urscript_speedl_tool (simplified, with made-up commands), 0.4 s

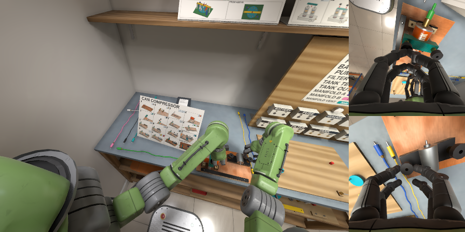R 449 685 299, 0 100 0, -85 0 52, 25, tips 18 -20 147, 18 21 147, -18 20 147, -18 -20 146. L 221 616 255, 26 97 1, 0 -1 100, 0, tips 18 4 145, 18 -5 146, -18 -5 146, -18 5 146. Base. Camera 758, 0 74 67, 100 0 0

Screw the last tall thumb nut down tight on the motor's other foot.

right: speedl(in_tool([0.002, -0.010, -0.001, 0.00, 0.00, 0.61]), a=5)
right: rq_move(242)
right: set_thumb([0.000, 0.030, -0.011])
right: set_index([0.000, -0.039, -0.016])
right: set_middle([0.000, -0.041, -0.017])
right: set_ring([0.000, 0.038, -0.015])
left: speedl(in_tool([0.000, 0.000, 0.000, 0.00, 0.00, 0.00]), a=5)
left: rq_move(255)
left: set_thumb([0.000, 0.000, 0.000])
left: set_index([0.000, 0.000, 0.000])
left: set_middle([0.000, 0.000, 0.000])
left: set_ring([0.000, 0.000, 0.000])
set_base([0.000, 0.000, 0.000])
